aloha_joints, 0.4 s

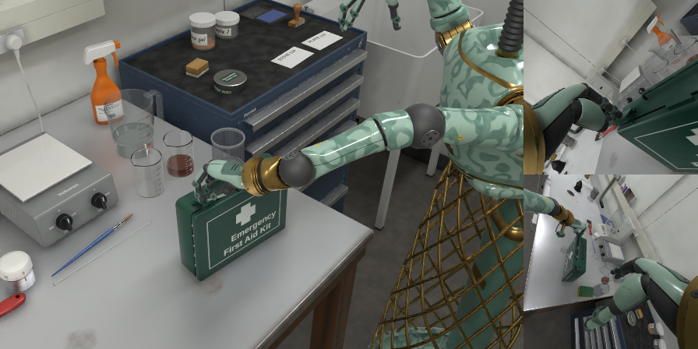R joints 153 15 88 83 -65 -98 70, 327 -21 440, 0 0 -100, 100 0 0, 81, tips 13 -10 103, 18 89 104, 3 90 105. L joints 109 9 -1 39 -110 31 91, 645 175 209, 41 -17 -90, -80 41 -44, 0, tips 10 -39 102, 20 -40 105, 3 -44 106. Torso joints 792. Camera 635 979 893, -8 -78 -62, -100 9 2
[1.894, 0.164, -0.014, 0.677, -1.920, 0.546, 1.594, 0.00, 0.010, -0.039, 0.102, 0.020, -0.040, 0.105, 0.003, -0.044, 0.106, 2.677, 0.261, 1.537, 1.457, -1.141, -1.702, 1.216, 1.00, 0.013, -0.010, 0.103, 0.018, 0.089, 0.104, 0.003, 0.090, 0.105, 0.792]

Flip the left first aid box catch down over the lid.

[1.781, 0.158, -0.032, 0.561, -1.921, 0.573, 1.625, 0.00, 0.011, -0.042, 0.101, 0.019, -0.036, 0.103, 0.003, -0.042, 0.105, 2.665, 0.259, 1.529, 1.445, -1.149, -1.697, 1.203, 1.00, 0.013, -0.010, 0.103, 0.018, 0.089, 0.104, 0.003, 0.090, 0.105, 0.791]
